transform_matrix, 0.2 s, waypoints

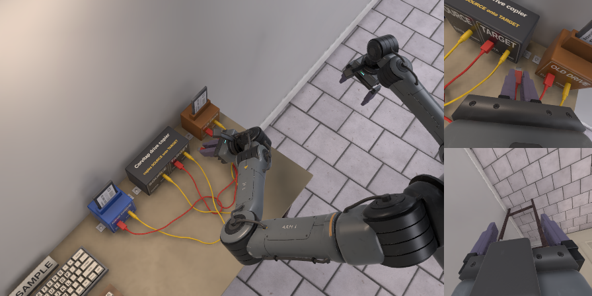R 536 -163 964, 6 9 -99, -98 -18 -7, 94. L 581 360 900, 52 53 -67, 71 -70 1, 16. Base. Camera -33 632 2144, 42 -23 -88, -45 -89 2
right matrix: 0.181 -0.982 0.060 0.536 -0.980 -0.175 0.089 -0.163 -0.076 -0.074 -0.994 0.964; gripper: 0.094
left matrix: 0.468 0.712 0.524 0.581 0.480 -0.702 0.526 0.360 0.742 0.005 -0.670 0.900; gripper: 0.016
base: 0.000 0.000 0.000

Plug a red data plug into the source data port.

right matrix: 0.181 -0.982 0.060 0.536 -0.981 -0.176 0.088 -0.163 -0.076 -0.074 -0.994 0.962
left matrix: 0.459 0.725 0.513 0.559 0.488 -0.688 0.537 0.382 0.743 0.004 -0.670 0.920; gripper: 0.000
